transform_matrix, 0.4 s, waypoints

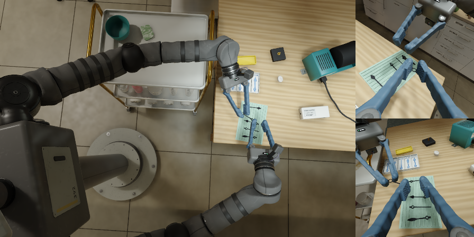R 761 15 103, 32 81 -49, 94 -35 1, 22. L 717 72 97, 12 -90 -41, -98 -18 10, 10. Camera 436 -2 1004, 3 12 -99, 97 -24 0
right matrix: 0.160 0.935 0.315 0.761 0.460 -0.353 0.815 0.015 0.874 0.015 -0.487 0.103; gripper: 0.022
left matrix: 0.165 -0.979 0.123 0.717 -0.387 -0.179 -0.904 0.072 0.907 0.101 -0.409 0.097; gripper: 0.010

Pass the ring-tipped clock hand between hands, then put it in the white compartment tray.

right matrix: 0.057 0.995 0.080 0.707 0.369 -0.096 0.924 0.004 0.928 -0.023 -0.373 0.116
left matrix: 0.013 -0.997 -0.080 0.682 -0.349 0.071 -0.935 0.073 0.937 0.040 -0.347 0.106; gripper: 0.009
